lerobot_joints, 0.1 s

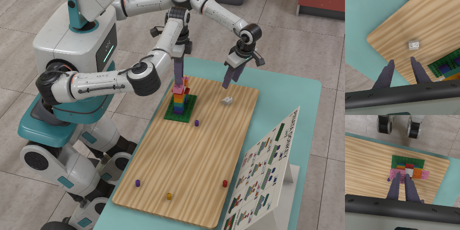R joints 105 2 -83 87 -76 97 -93, 387 64 171, 1 1 -100, 0 100 1, 14. L joints 105 14 -122 48 -61 96 -2, 558 211 78, -24 14 -96, -50 -87 0, 49. Torso joints 197. Base. Camera 733 -1436 1348, -18 73 -66, 97 24 0
{"right_j1.pos": 105.1, "right_j2.pos": 2.1, "right_j3.pos": -83.4, "right_j4.pos": 87.2, "right_j5.pos": -75.7, "right_j6.pos": 97.3, "right_j7.pos": -93.3, "right_grip.pos": 11, "left_j1.pos": 104.9, "left_j2.pos": 13.5, "left_j3.pos": -122.2, "left_j4.pos": 48.0, "left_j5.pos": -60.5, "left_j6.pos": 95.7, "left_j7.pos": -2.4, "left_grip.pos": 39, "t1.pos": 197.0, "forward.pos": 0.0, "left.pos": 0.0, "turn_left.pos": 0.0}

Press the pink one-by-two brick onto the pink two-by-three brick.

{"right_j1.pos": 105.1, "right_j2.pos": 1.8, "right_j3.pos": -83.4, "right_j4.pos": 86.7, "right_j5.pos": -75.3, "right_j6.pos": 97.8, "right_j7.pos": -93.5, "right_grip.pos": 6, "left_j1.pos": 104.1, "left_j2.pos": 10.6, "left_j3.pos": -121.5, "left_j4.pos": 46.1, "left_j5.pos": -60.1, "left_j6.pos": 96.1, "left_j7.pos": -1.1, "left_grip.pos": 39, "t1.pos": 196.5, "forward.pos": -0.1, "left.pos": 0.0, "turn_left.pos": 0.0}
